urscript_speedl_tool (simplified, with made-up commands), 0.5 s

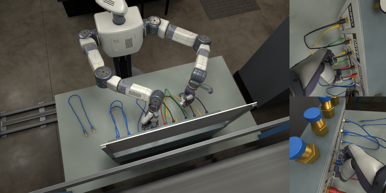R 77 1194 296, 42 77 -48, -91 38 -18, 16, tips 17 26 106, 17 68 108, 6 44 73, -10 40 66, -22 40 58. L 250 1147 420, -63 42 -65, -45 -88 -13, 15, tips 17 -26 106, 17 -68 108, 6 -44 75, -10 -40 66, -22 -39 59. Base. Camera 1350, 2 92 39, 100 -2 0

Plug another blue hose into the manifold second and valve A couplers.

right: speedl(in_tool([-0.033, 0.039, -0.101, 0.02, -0.02, -0.03]), a=5)
right: rq_move(215)
right: set_thumb([0.000, 0.000, 0.000])
right: set_index([0.000, 0.000, 0.000])
right: set_middle([0.001, -0.001, -0.002])
right: set_ring([0.000, 0.000, 0.000])
right: set_little([0.001, 0.000, 0.002])
left: speedl(in_tool([-0.081, 0.048, 0.050, 0.32, 0.04, 0.10]), a=5)
left: rq_move(215)
left: set_thumb([0.000, 0.000, 0.000])
left: set_index([0.000, 0.000, 0.000])
left: set_middle([0.000, 0.000, 0.000])
left: set_ring([0.000, 0.000, 0.000])
left: set_little([0.000, 0.000, 0.000])
set_base([0.000, 0.000, 0.000])
